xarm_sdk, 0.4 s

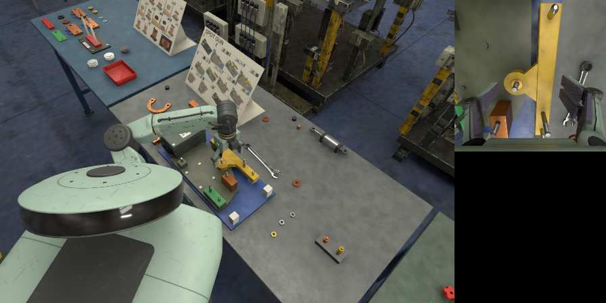R 637 -65 73, 3 1 -100, 84 -54 2, 106. Base. Camera -41 -262 1005, 59 17 -79, 28 -96 0
arm.set_servo_cartesian([636.9, -64.9, 73.2, 178.9, -1.4, 57.4])
arm.set_gripper_position(749)
base.move(0.0, 0.0, 0.0)

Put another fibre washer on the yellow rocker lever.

arm.set_servo_cartesian([715.8, -86.9, 111.4, 177.4, -9.4, 59.0])
base.move(-0.3, 0.0, 0.0)
